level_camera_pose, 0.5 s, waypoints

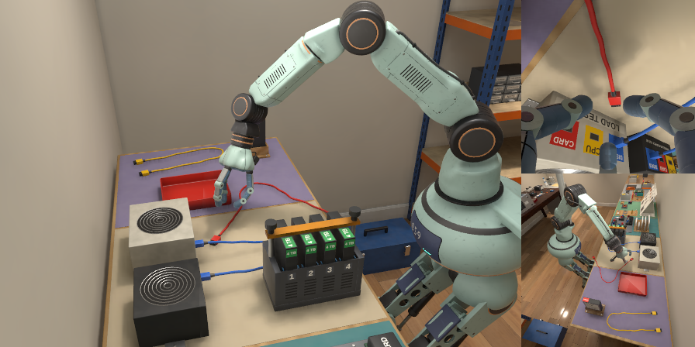R -98 673 1040, -25 89 -38, 49 -22 -84, 44, tips 0 -25 147, 21 12 147, -36 21 147. Base. Camera 757, -1 49 87, 100 2 0
R475668510475589462549478416044t500500500i500500500m500500500 B500500500

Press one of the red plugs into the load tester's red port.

R469677495480589459559478422044m501499499
